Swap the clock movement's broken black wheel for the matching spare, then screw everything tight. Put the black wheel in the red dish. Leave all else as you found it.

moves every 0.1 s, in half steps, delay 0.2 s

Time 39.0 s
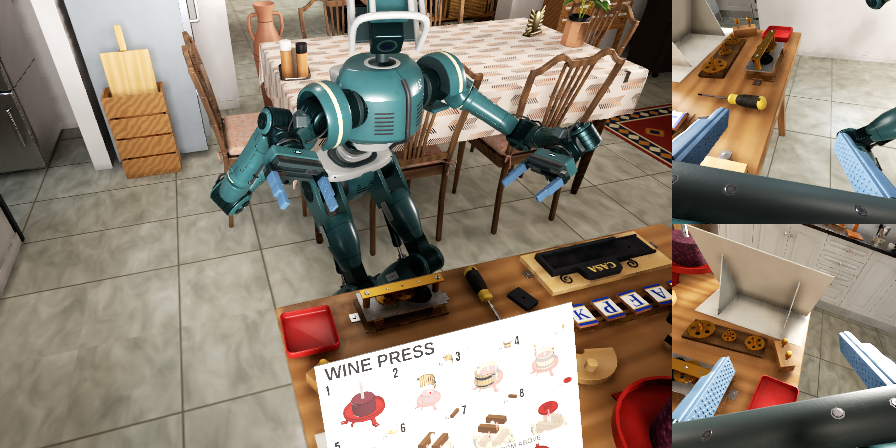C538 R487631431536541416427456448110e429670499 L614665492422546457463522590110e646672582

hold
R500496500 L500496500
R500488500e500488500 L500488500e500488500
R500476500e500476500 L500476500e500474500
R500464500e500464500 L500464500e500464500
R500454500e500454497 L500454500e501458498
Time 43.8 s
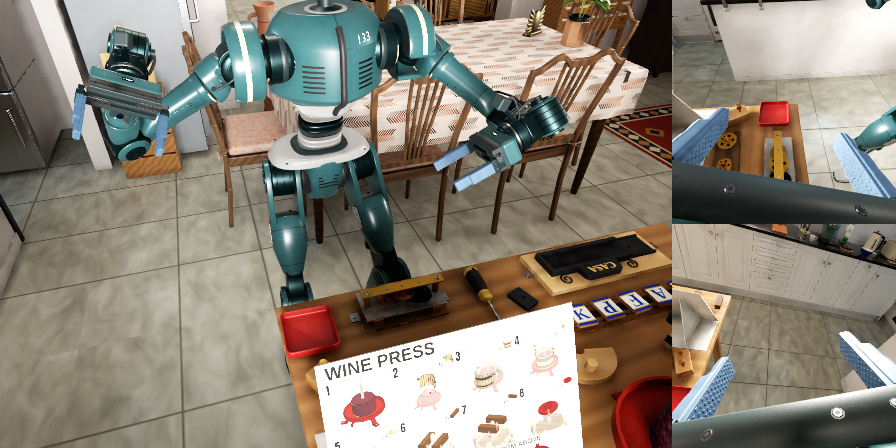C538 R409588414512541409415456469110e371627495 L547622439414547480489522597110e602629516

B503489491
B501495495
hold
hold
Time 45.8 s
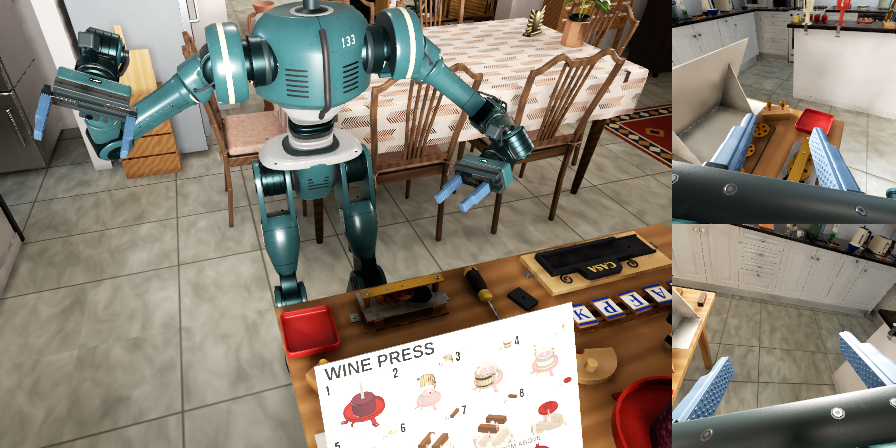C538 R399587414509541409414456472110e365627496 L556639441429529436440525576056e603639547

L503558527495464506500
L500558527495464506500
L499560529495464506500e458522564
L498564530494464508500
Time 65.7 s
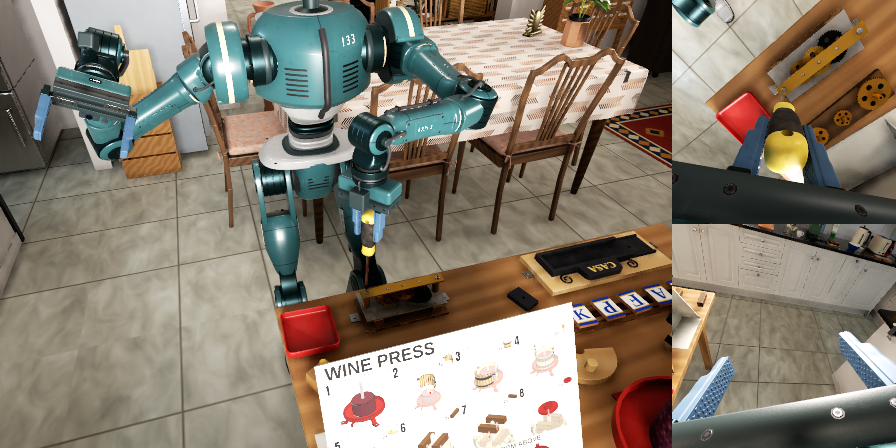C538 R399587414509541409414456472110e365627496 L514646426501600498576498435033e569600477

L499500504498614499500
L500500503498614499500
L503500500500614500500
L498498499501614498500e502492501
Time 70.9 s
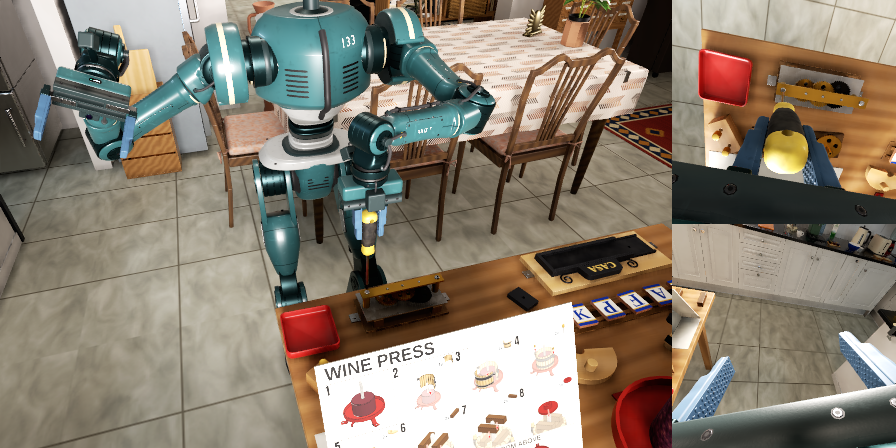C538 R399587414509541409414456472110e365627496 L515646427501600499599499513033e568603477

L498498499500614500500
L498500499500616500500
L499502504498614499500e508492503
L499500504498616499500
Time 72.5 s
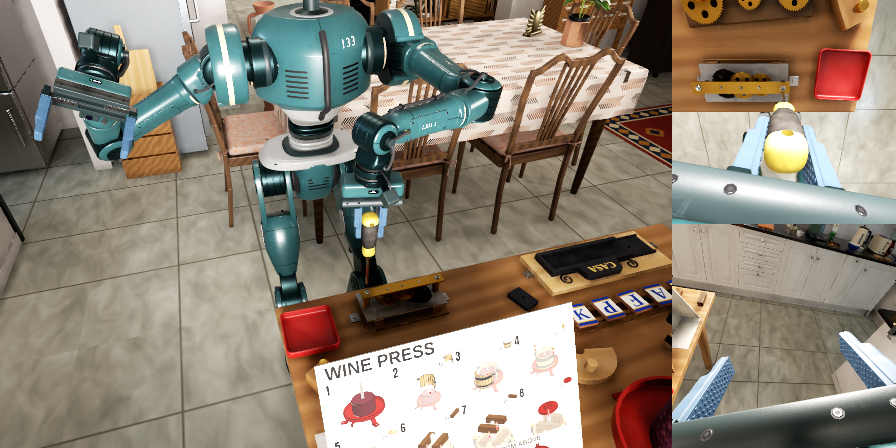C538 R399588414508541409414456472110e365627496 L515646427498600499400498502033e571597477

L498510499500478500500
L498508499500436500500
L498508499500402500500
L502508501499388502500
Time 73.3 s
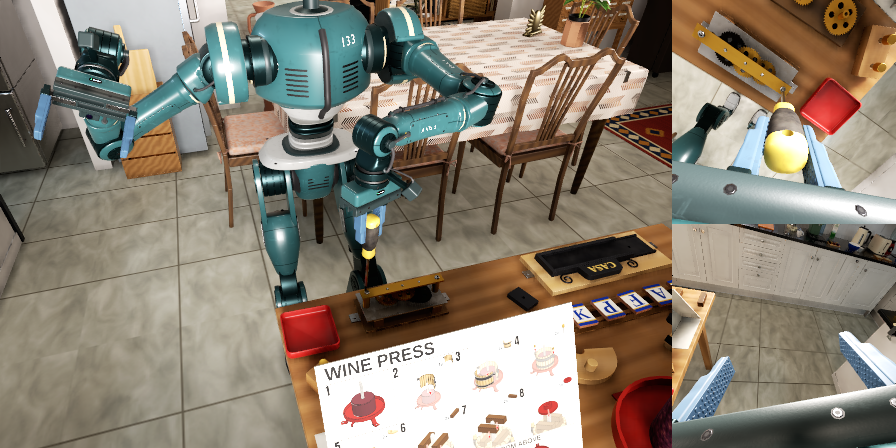C538 R399587414509541409414456472110e365627496 L514648427498600498428497431033e571599478

L503506500502384501500
L503506500502382501500
L504506501502382501500
L502506501503382500500e494504498
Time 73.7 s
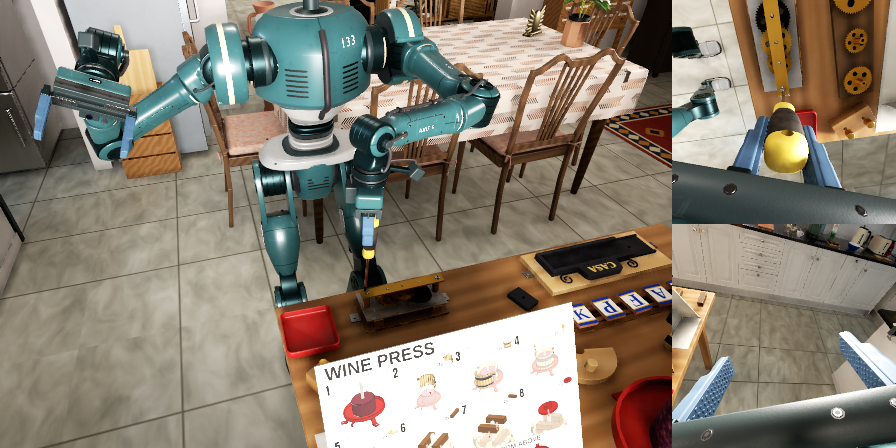C538 R399587414509541409414456472110e365627496 L514648426499600497502497400033e570600477

L502506501503382500500
L502506501503382500500
L502506504502384501500
L502506504502384501500
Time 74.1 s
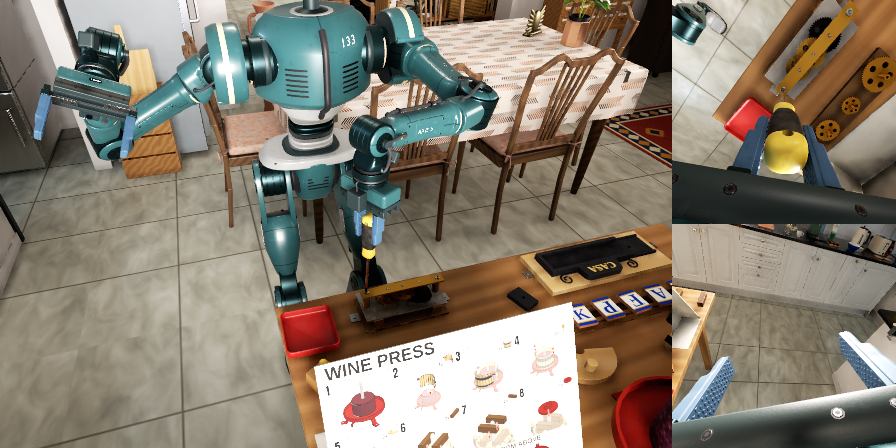C538 R399587414509541409414456472110e365627496 L514648426501600497576498435033e570601477

L502506504502382501500
L500506500504384501500e493508500
L500506500504384501500
L499506504502384501500
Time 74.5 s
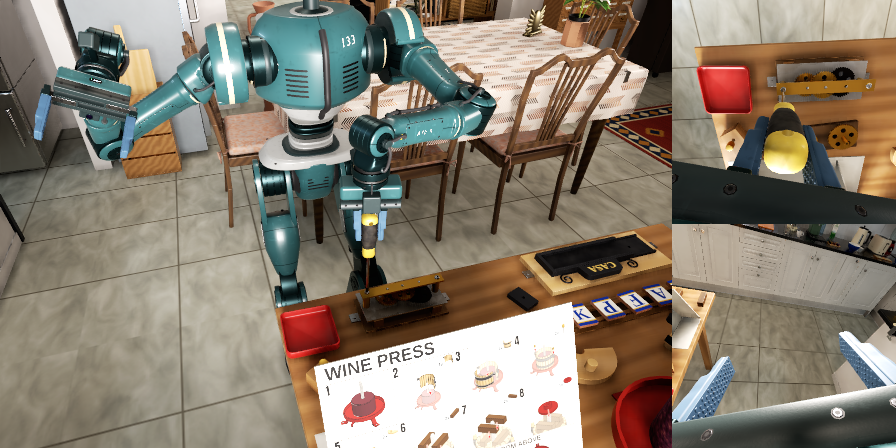C538 R399587414509541409414456472110e365627496 L515648426501600497599499512033e569604477

L500506503502382501500
L501506506500382503500
L502506501503388502500e498516503
L500506503503414502500
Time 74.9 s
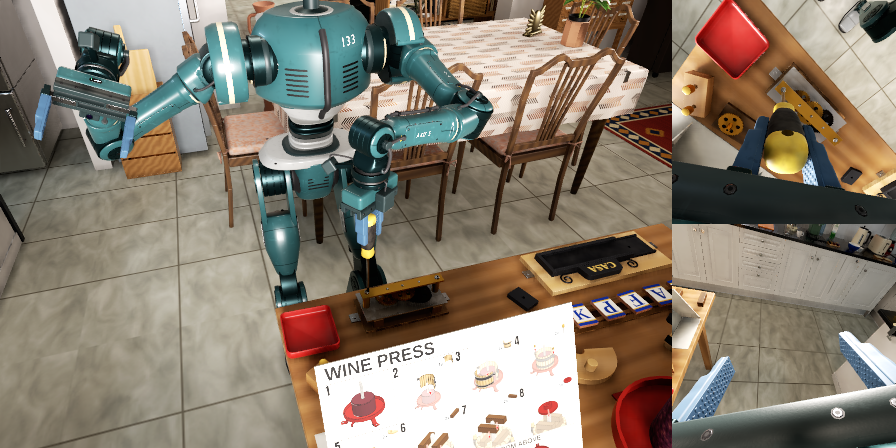C538 R399587414509541409414456472110e365627496 L515648426501600499558500581033e568606477

L499506504502442501500
L499506504502472501500
hold
hold
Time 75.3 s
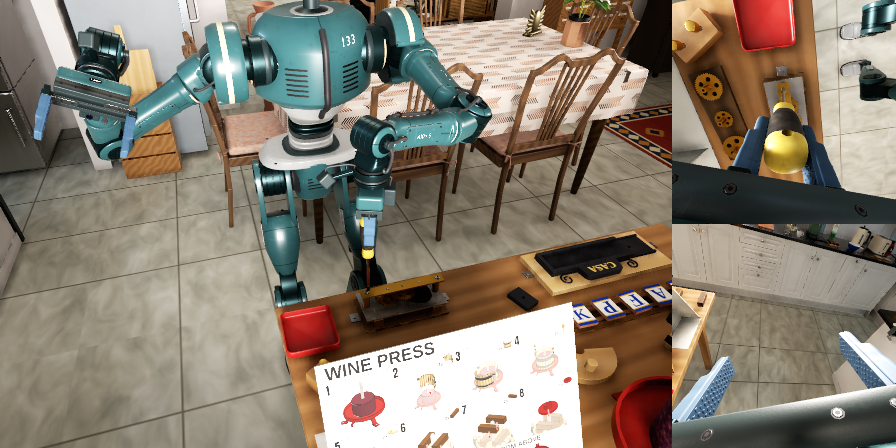C538 R399587414509541409414456472110e365627496 L515648427501600499509501600033e567608478

L499506502
L496504502503502500500
L497496500503514500500
L500488503502534501500
L499486502500566500500e507478498
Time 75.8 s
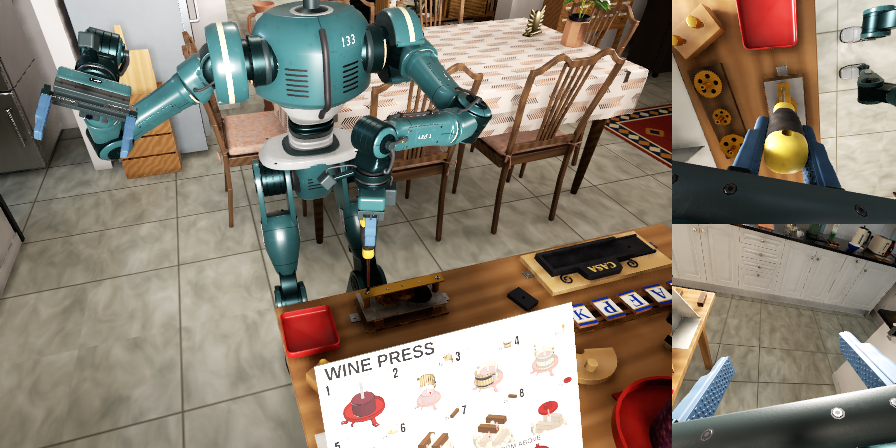C538 R399587414509541409414456472110e365627496 L515648426501600500508500600033e567608478

L500492500500596500500
L498498499501612498500
L501500498500614500500
L500500500500614500500
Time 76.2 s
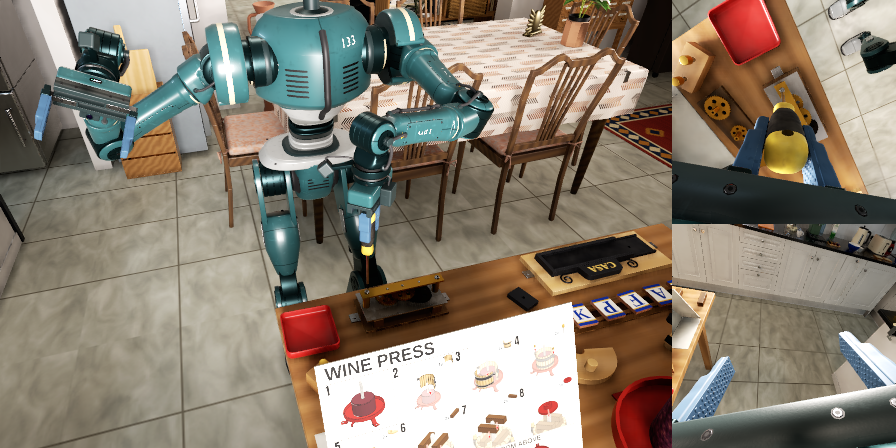C538 R399587414508541409414456472110e365627496 L515646427501600500550499586033e568605477

L500500500500614500500
L500500500500614500500e504482498
L501500498500614500500
L499498502498614499500
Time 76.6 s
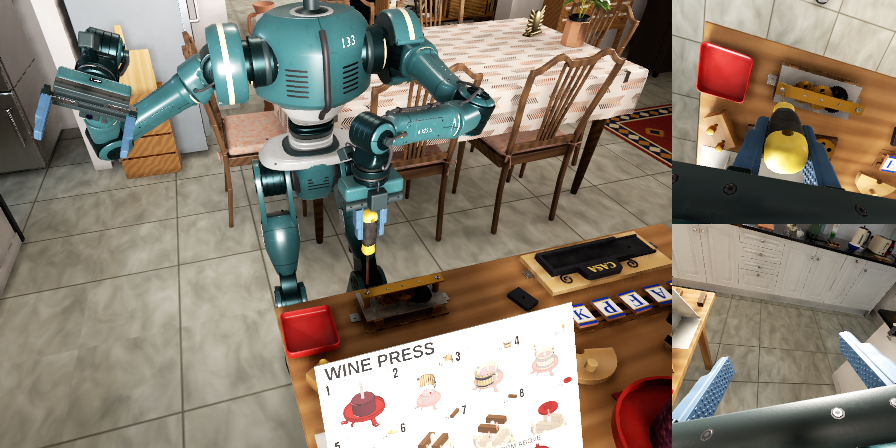C538 R399587414509541409414456472110e365627496 L515646427501600499598499522033e568604477

L498500503498616499500
L498500499501616498500
L498500499501614498500
L500498500500614500500e504490501
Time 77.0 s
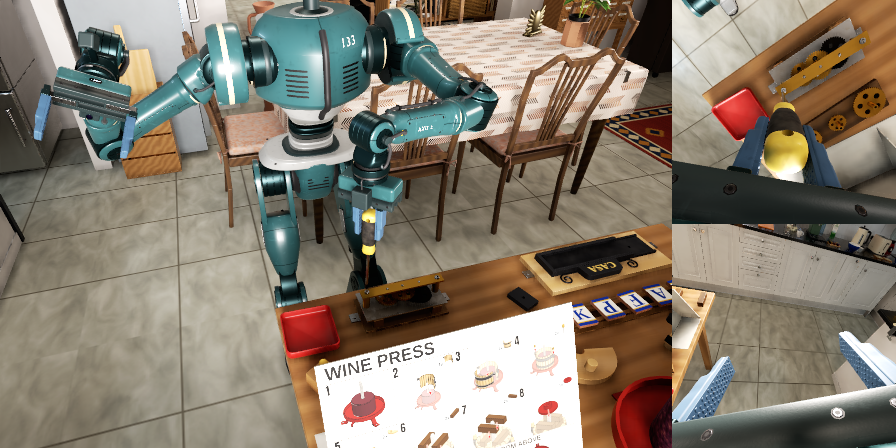C538 R399587414509541409414456472110e365627496 L514646427501600498582498443033e569601477

L502498501500616500500
L502500501500614500500
L499502502500614500500e504492501
L498500503498614499500
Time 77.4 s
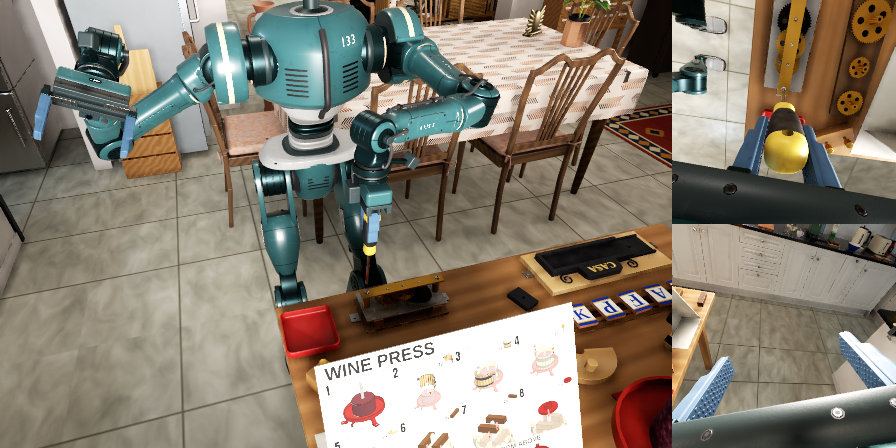C538 R399587414509541409414456472110e365627496 L514646427500600498512498401033e570600477

L500498503498614499500
L503498500500614500500
L503500500500614500500
L500500500500616500500e500492500
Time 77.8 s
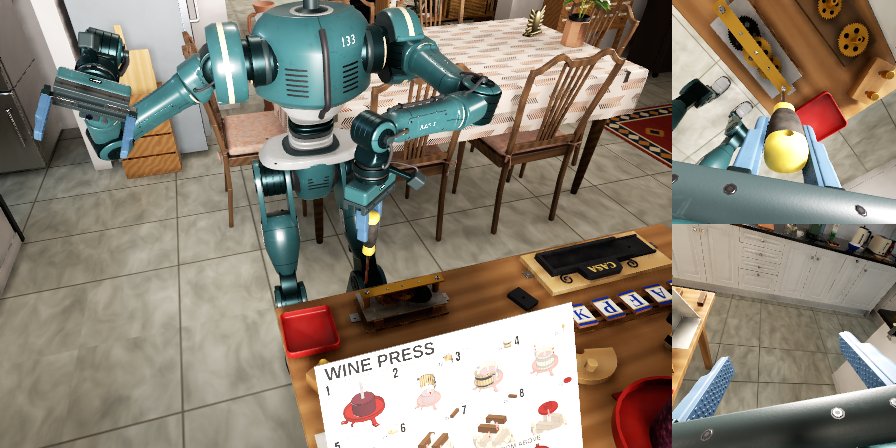C538 R399588414509541409414456472110e365627496 L514646427499600498435498424033e571598478

L498500499501610498500
L501506498500582500500
L500514500500548500500
L500514500500510500500
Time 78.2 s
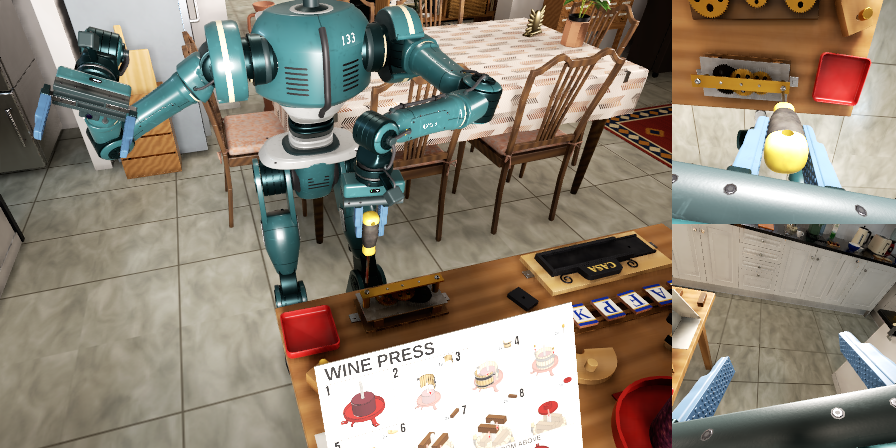C538 R399587414509541409415456472110e365627497 L514646427498600499400498495033e571597477

L499508502498476499500
L500506500500436500500
L500506500500404500500e503506502
L500506500500386500500
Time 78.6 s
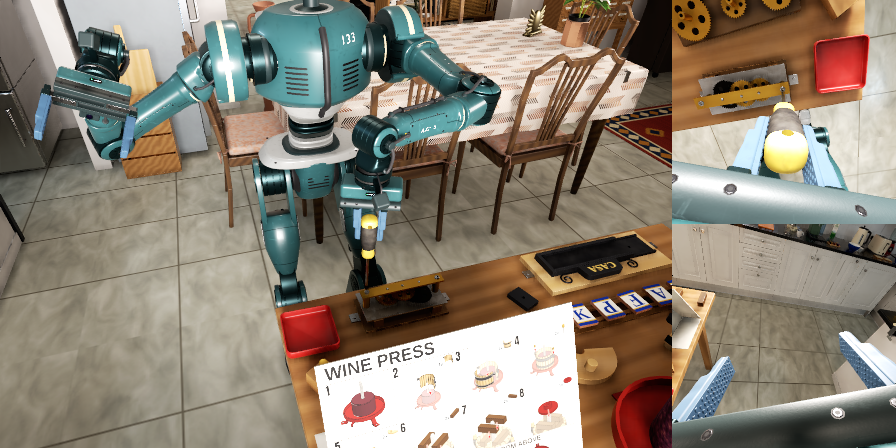C538 R399587414509541409414456472110e365627497 L514648427499600499400499503033e570599478

L500506500500382500500e502506501
L500506500500382500500
L503506500502382501500
L503506500502382501500e500504500
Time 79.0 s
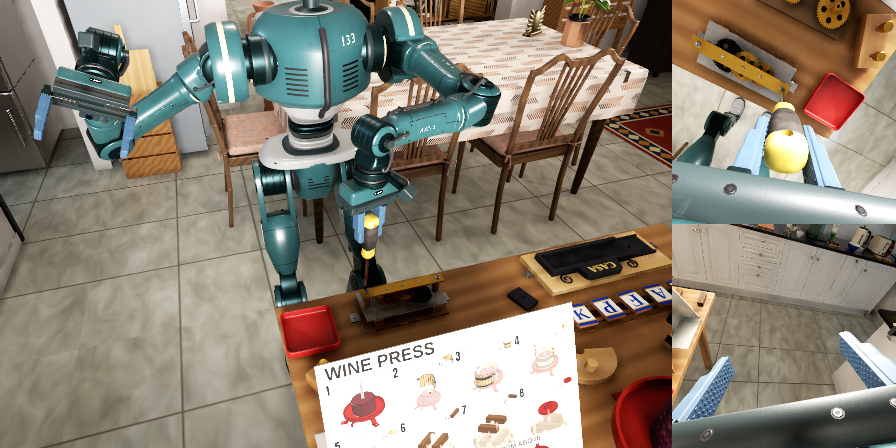C538 R399587414509541409414456472110e365627496 L514648427498600498421497439033e571599478

L504506501502382501500
L502506501503382500500
L502506501503384500500
L500506500503382500500
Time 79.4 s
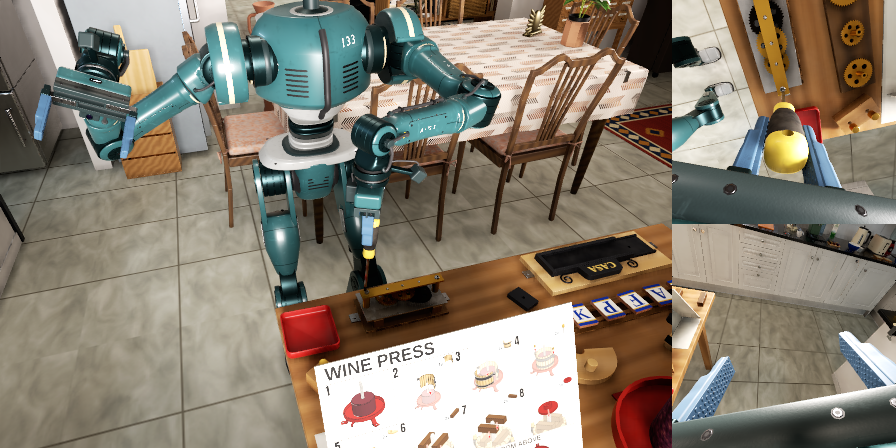C538 R399588414509541409414456472110e365627496 L514648426499600496493496400033e571600478

L500506500503382500500
L500506500503384500500e493510500
L500506503502382501500
L500506503502382501500
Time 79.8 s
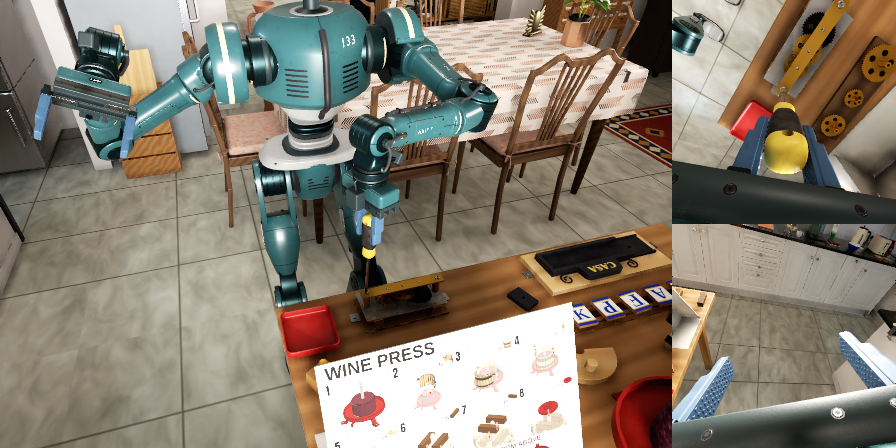C538 R399587414509541409414456472110e365627496 L514648426501600497568497427033e569602477

L500506503502384501500e497508500
L502506501503382502500
L503506502502382504500
L501506506500384503500
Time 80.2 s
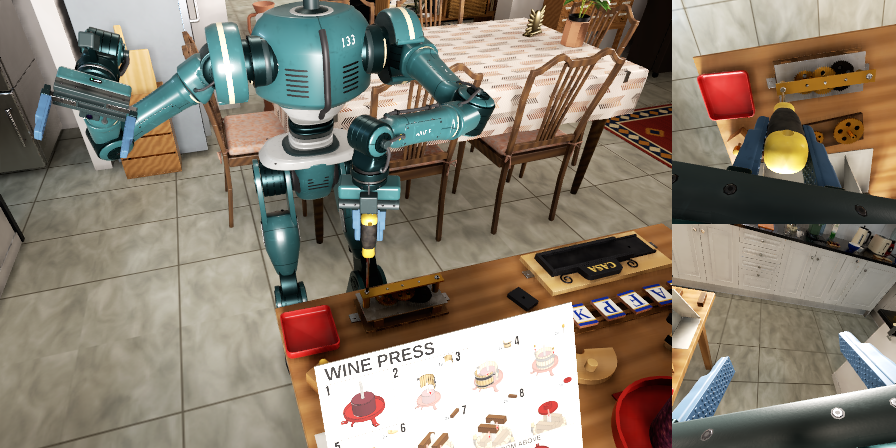C538 R399587414509541409414456472110e365627496 L514647426502600498600498501033e568604477

L498506503502384501500
L499506502503382502500
L500506503502386504500e502504501
L499506504500412503500e507490500
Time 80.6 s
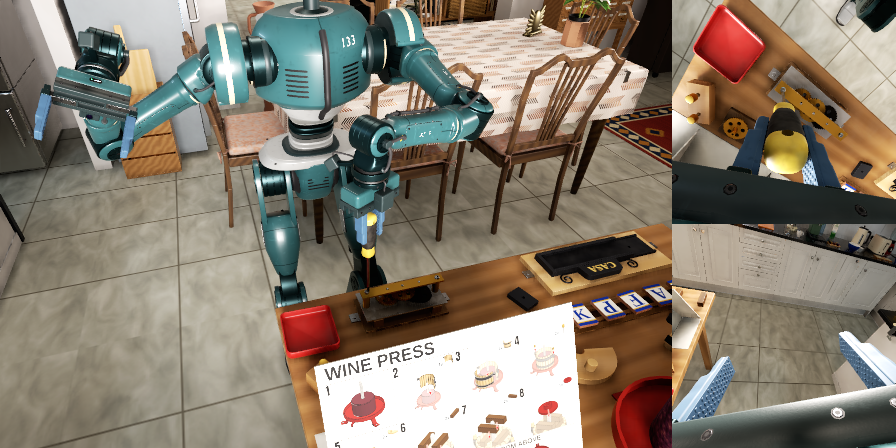C538 R399587414509541409414456472110e365627496 L515647427502600499567500575033e567607477

L499506502502444501500
L499506502502472501500
L499506502502490501500
hold
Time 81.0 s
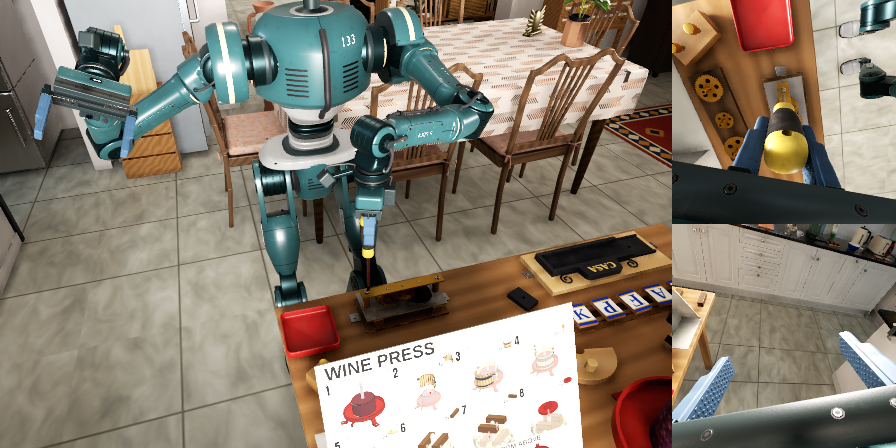C538 R399587414509541409414456472110e365627496 L515647427501600500508500600032e568606477

hold
L499496502502514501500
L500488500502534501500
L500486500500568500500
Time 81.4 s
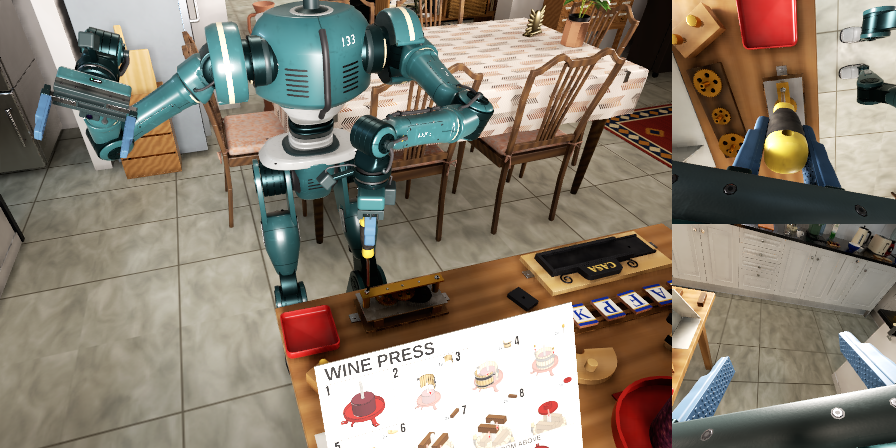C538 R399587414509541409414456472110e365627496 L515647427501600500506500600032e568606477

L500492500500596500500e502480497
L498498499501612498500e501482498
L500500497501614498500
L500500500500614500500
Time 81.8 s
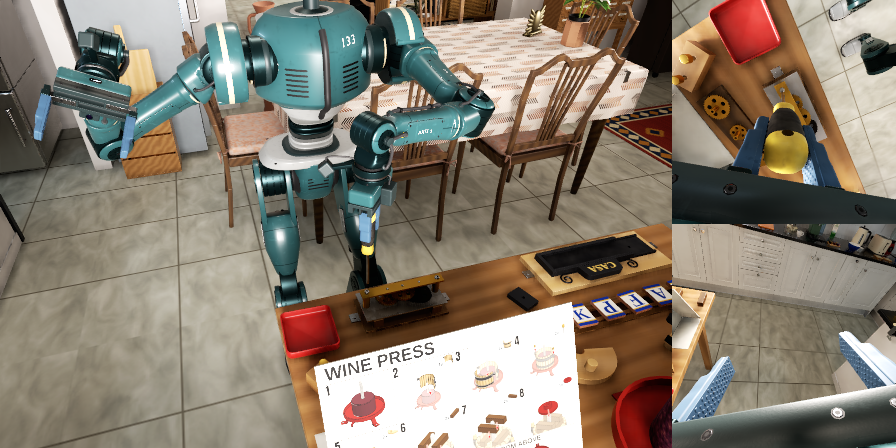C538 R399587414509541409414456472110e365627496 L515646427500600500549500587032e568604477

L500500500500614500500
L500498500500616500500e506484499
L500498500500616500500
L500500500500614500500
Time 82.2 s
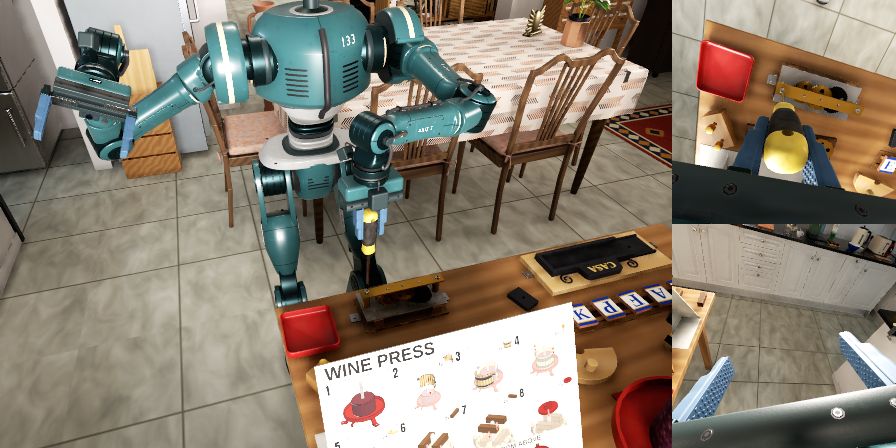C538 R399587414509541409414456472110e365627496 L515646427501600499597499523032e568602477

L498500499501616498500
L496500502500614497500
L498500503498614499500e506490502
L500500500500616500500
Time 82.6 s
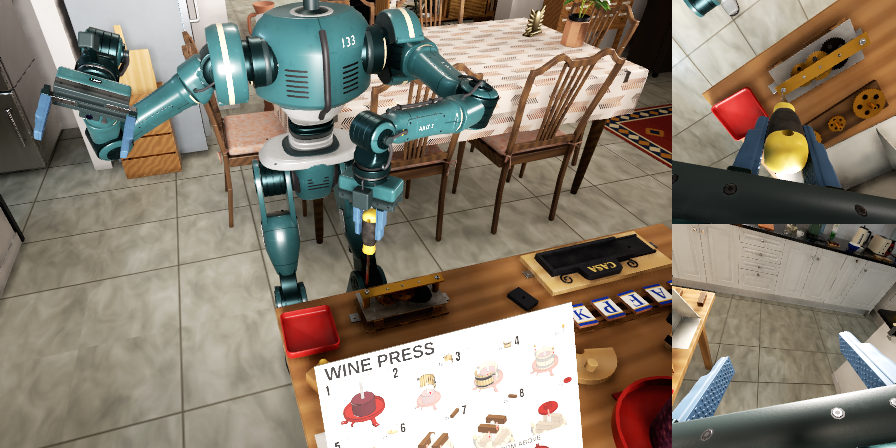C538 R399587414508541409414456472110e365627496 L515646426501600498582498443032e569600477

L502498501500614500500
L502500501500614500500
L502500501500616500500e504492501
L498500499501616498500
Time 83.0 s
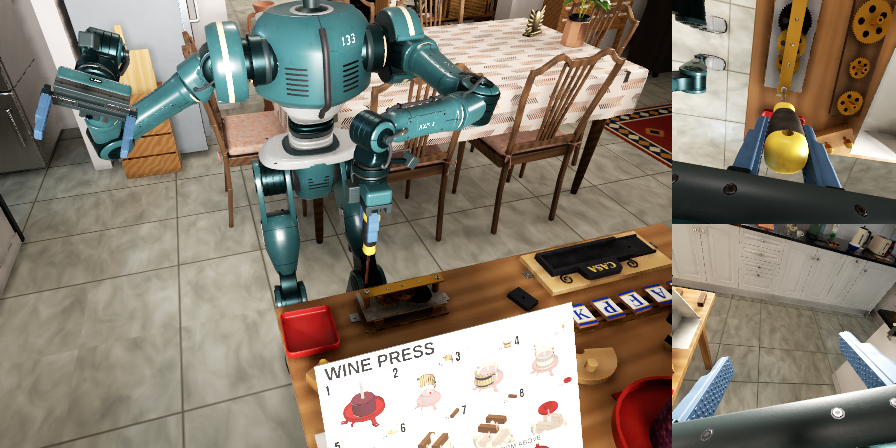C538 R399587414509541409414456472110e365627496 L514646427500600498514498401032e570599477

L499500502498614499500
L500500500500614500500
L503500500500614500500
L502498501500614500500e503488500
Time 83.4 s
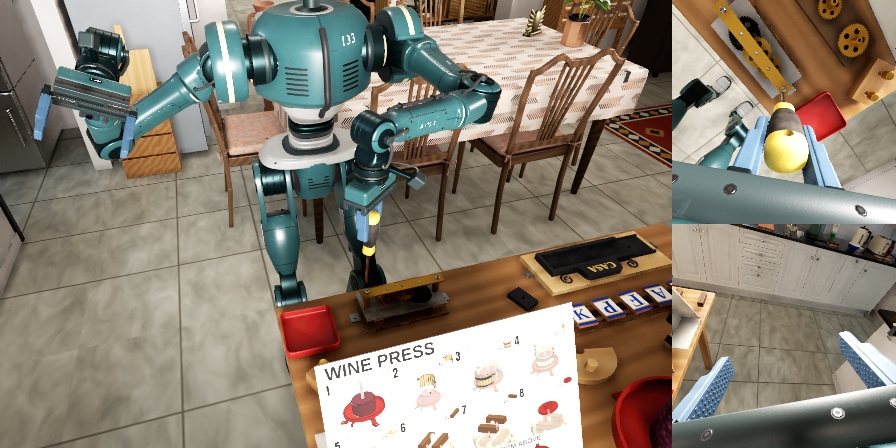C538 R399588414509541409414456472110e365627496 L514646427499600498428498431032e571598478

L502500501500610500500
L502506501500582500500
L498510499500548500500
L500512500500510500500
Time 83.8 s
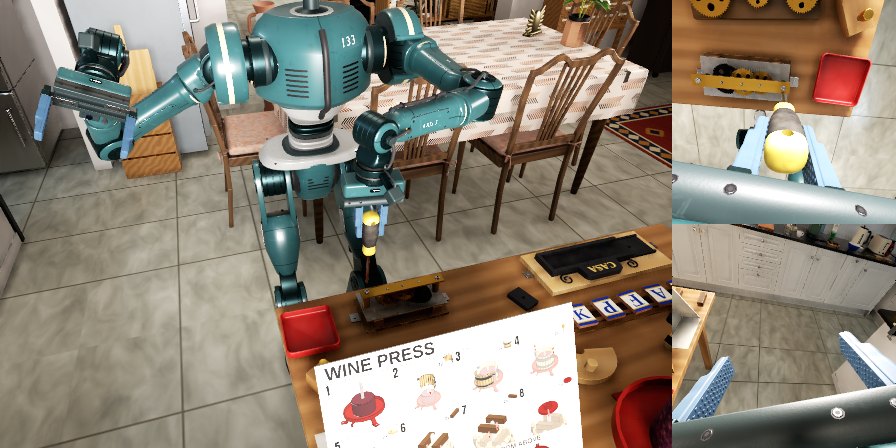C538 R399588414509541409414456472110e365627496 L515646427498600499400498502032e571596477

L500510500500476500500
L500506500500438500500
L500506500500408500500
L500506500500392500500e500504500
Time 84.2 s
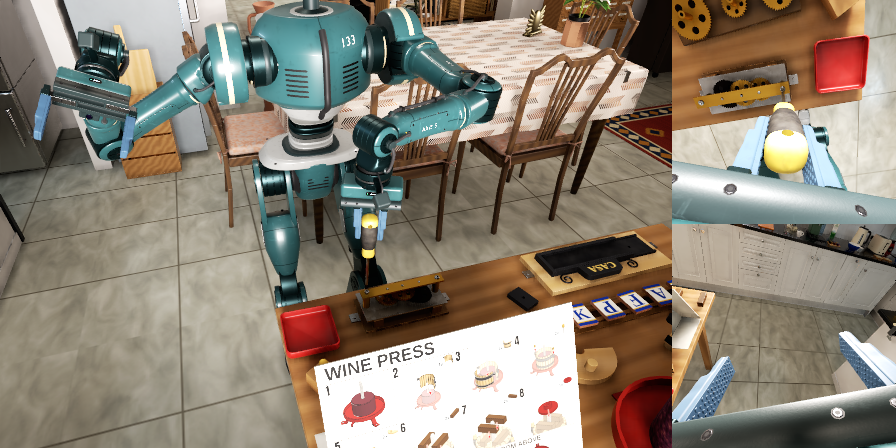C538 R399587414509541409414456472110e365627496 L514647427498600499400498502032e571598477

L500506500500388500500
L500506497501388498500
L500506500501390498500
L500506500501390498500e497506500
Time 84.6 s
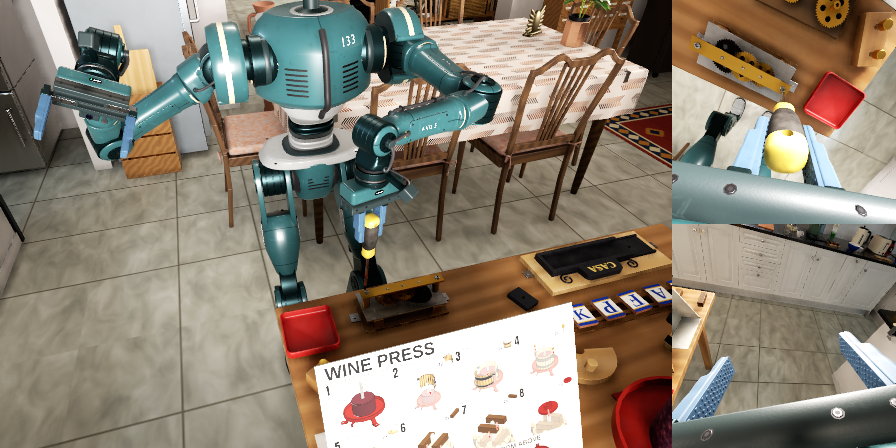C538 R399587414509541409414456472110e365627496 L514647427498600498420497440032e571598478

L503506502500388500500
L504506501502386501500
L503506500503386500500e496506499
L502506501503388500500
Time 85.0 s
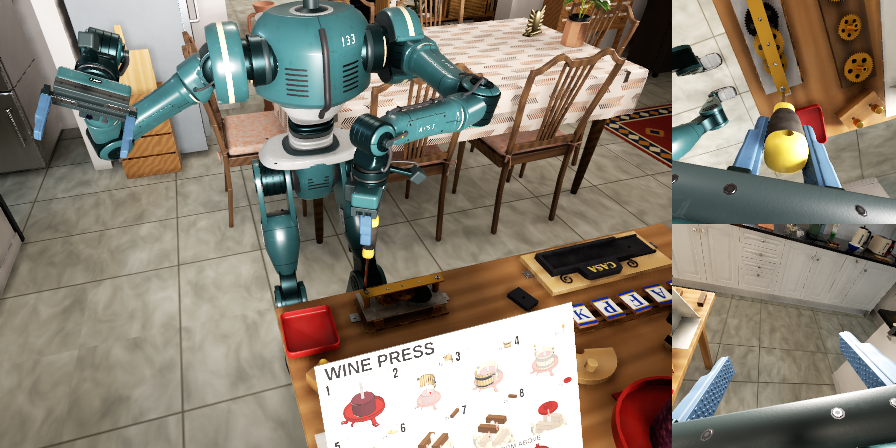C538 R399587414509541409414456472110e365627496 L514647427499600497485496401032e570599477

L502506501503388500500
L502506501503388500500
L502506501503388500500e493510500
L502506504502386501500
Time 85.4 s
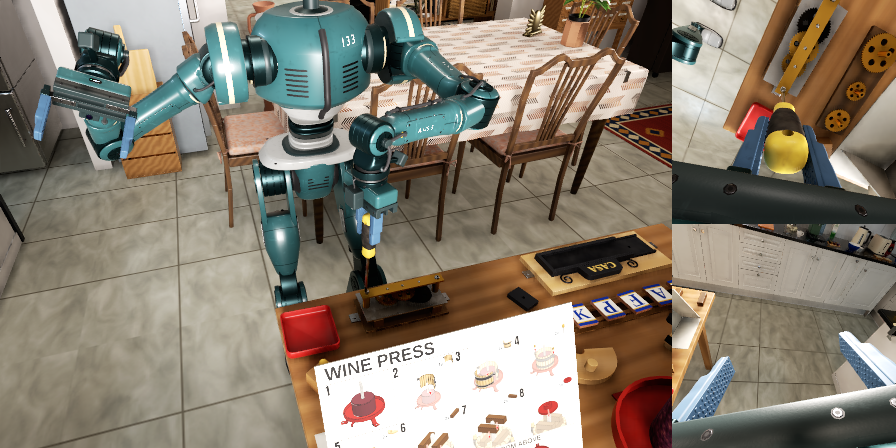C538 R399588414509541409414456472110e365627496 L514647426500600497561497421032e570601477

L502506504502388501500
L502506504502390501500e497506498
L501506498504390501500
L503506502503390502500
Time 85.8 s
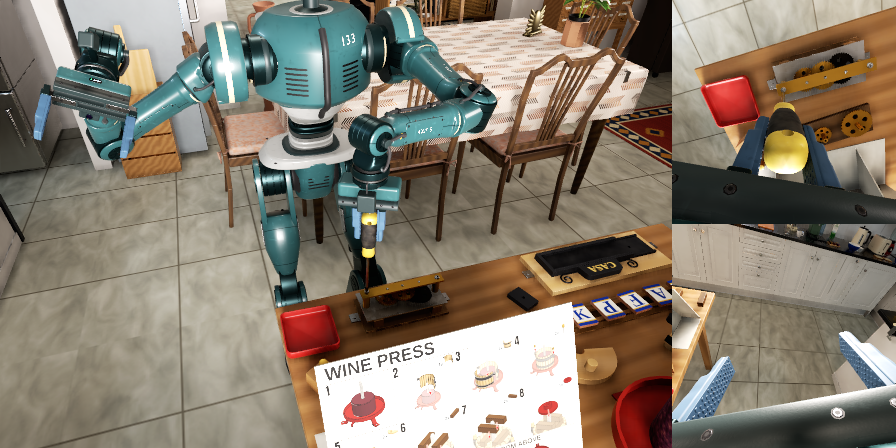C538 R399587414509541409414456472110e365627496 L514647426501600497599498488032e569603477

L502506504502392501500
L502506504502416501500
L498506503503446500500
L499506502503472500500
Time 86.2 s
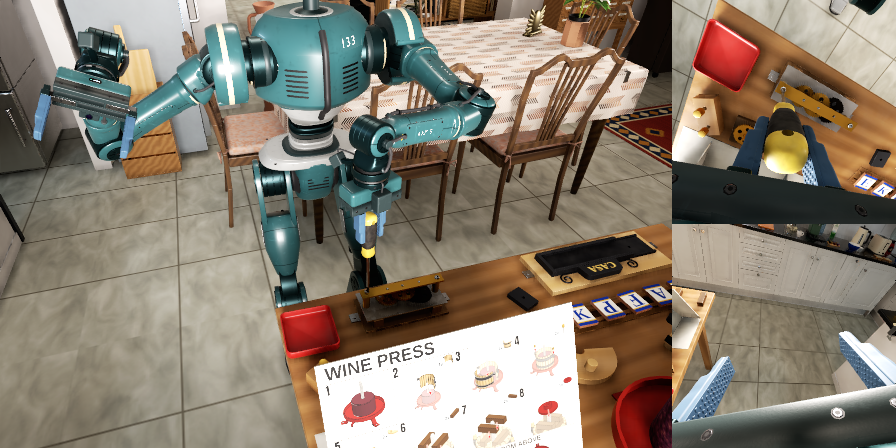C538 R399587414509541409414456472110e365627496 L515647426501600498579500561032e569604477

hold
hold
hold
L500494503502494501500
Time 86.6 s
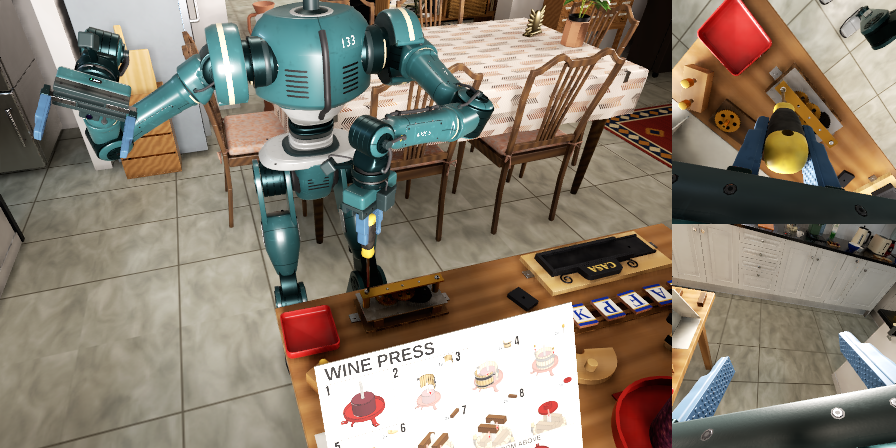C538 R399587414509541409414456472110e365627496 L515647426501600499561500579032e568605477

L500484503502490501500
L502478501502506501500
L500484503500530500500
L500492500500566500500e501484498
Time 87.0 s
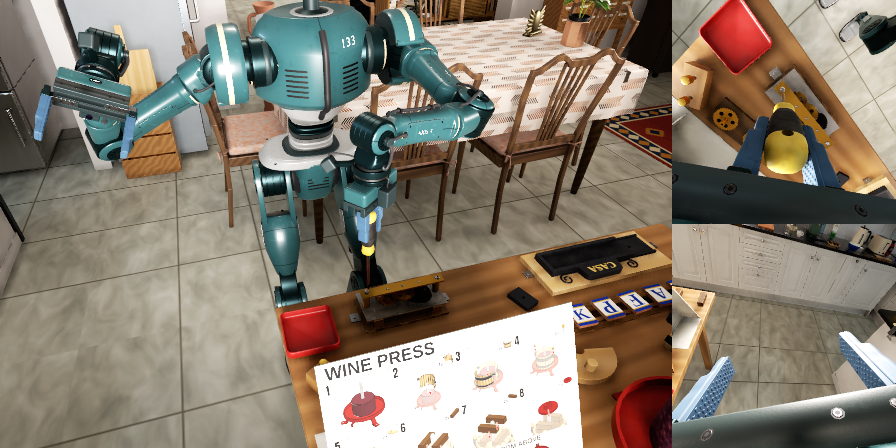C538 R399588414509541409414456472110e365627496 L515645427501600500559500581032e568605477

L498496499501596498500e503480500
L500498500501610498500
L503500502500610500500
L502500501500612500500
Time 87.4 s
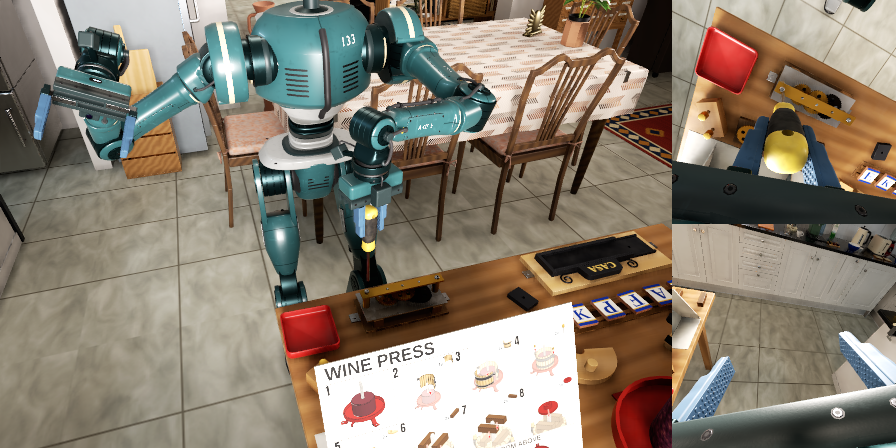C538 R399587414509541409414456472110e365627496 L515644427501600500592499540032e568602477

L502500501500612500500
L502500501500612500500e507486500
L503500500500612500500
L502500501498612499500
